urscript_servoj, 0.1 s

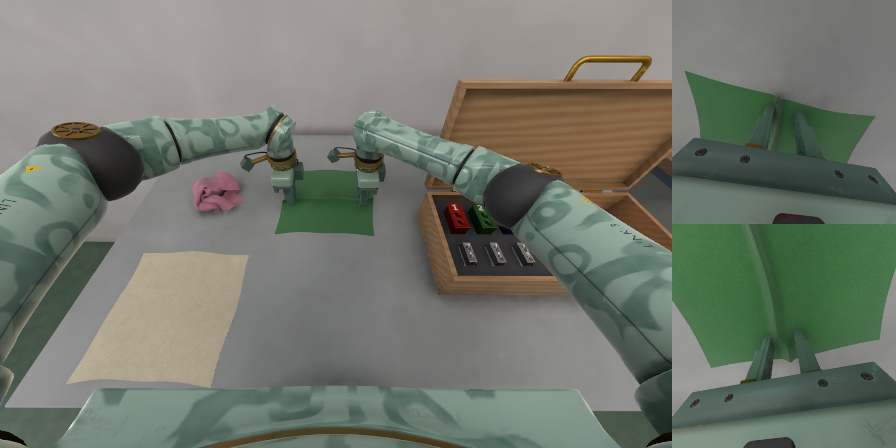R joints 81 10 -81 58 104 -103 -11, 593 -76 13, 1 0 -100, 100 1 1, 29. L joints 94 16 -105 61 -112 86 -70, 598 128 13, 0 0 -100, 100 -1 0, 29. Torso joints 286. Base. Head 0 54. Camera 158 0 491, 58 0 -81, 0 -100 0
servoj([1.4213, 0.1735, -1.4098, 1.0094, 1.8093, -1.7969, -0.1929]) # right
rq_move(187) # right
servoj([1.6343, 0.2878, -1.8369, 1.0704, -1.9500, 1.5004, -1.2280]) # left
rq_move(187) # left
set_torso([0.286])
set_base([0.000, 0.000, 0.0000])
set_head([0.0015, 0.9495])

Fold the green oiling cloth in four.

servoj([1.4179, 0.1671, -1.4091, 0.9938, 1.8021, -1.7894, -0.2048]) # right
rq_move(193) # right
servoj([1.6255, 0.2867, -1.8374, 1.0665, -1.9508, 1.4919, -1.2263]) # left
rq_move(194) # left
set_base([0.000, 0.000, -0.0001])
set_head([-0.0003, 0.9495])
